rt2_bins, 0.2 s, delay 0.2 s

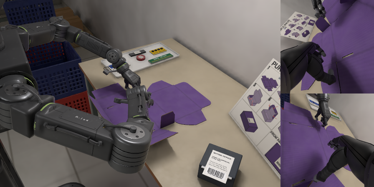R 478 -97 91, -3 8 -100, 69 72 4, 81, tips 13 -14 101, 17 90 103, 3 91 104, -11 92 101, -24 90 85. L 551 120 31, 12 -6 -99, -34 94 -10, 27, tips 13 -12 91, 13 -66 91, 5 -37 62, -8 -34 55, -18 -33 50. Base. Camera 126 -819 802, 35 72 -60, 89 -46 -3

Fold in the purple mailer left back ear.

0 123 140 112 125 125 155 0 128 110 126 128 138 125 128 134 127 128 128 128 128 128 128 136 142 122 126 123 130 165 128 128 128 128 128 128 128 128 128 128 128 128 128 128 128 128 128 128
